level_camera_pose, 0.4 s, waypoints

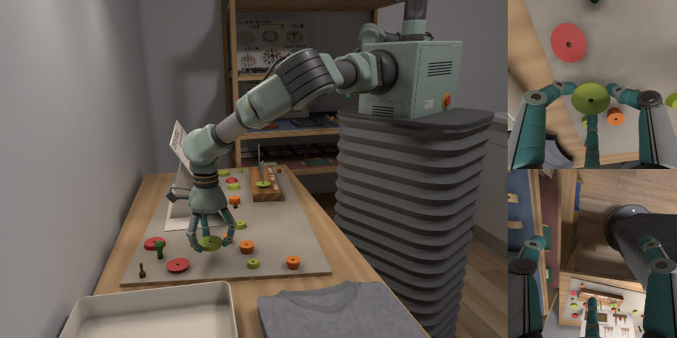R 468 169 1538, 0 100 0, -19 0 -98, 142, tips 0 -82 147, 71 41 147, -71 41 147. L -120 435 787, 0 100 0, -39 0 92, 53, tips 0 32 146, 31 -18 146, -31 -18 146. Base. Camera 1306, -1 30 95, 100 3 0
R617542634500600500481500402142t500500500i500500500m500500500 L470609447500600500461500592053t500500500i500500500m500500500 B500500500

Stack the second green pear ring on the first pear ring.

L471585458500600500461500592038t500491497i488506496m512507496
